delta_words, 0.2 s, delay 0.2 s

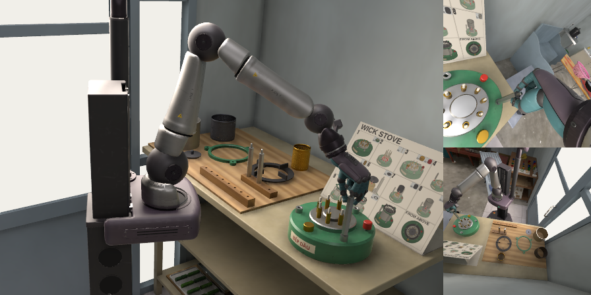R 381 578 1137, 0 100 1, 89 1 -46, 3, tips 14 35 124, 16 60 125, 7 45 62, -10 43 56, -22 42 51. Base. Camera 776, 2 37 93, 100 -6 0

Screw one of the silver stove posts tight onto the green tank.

R right 0 tipnear 1 cw 54 close 3t504522491i503481493m500500500r500499500l500500500 B500500500
